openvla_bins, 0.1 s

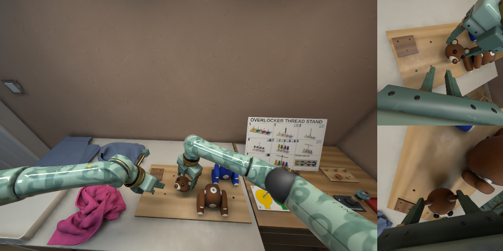R -13 252 587, -16 85 51, 67 47 -57, 78. L -124 242 521, 41 53 74, 82 15 -56, 25. Base. Camera 657, 0 -79 -62

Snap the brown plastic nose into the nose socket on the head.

132 122 118 136 123 118 153 122 126 125 119 122 121 59 128 128 128
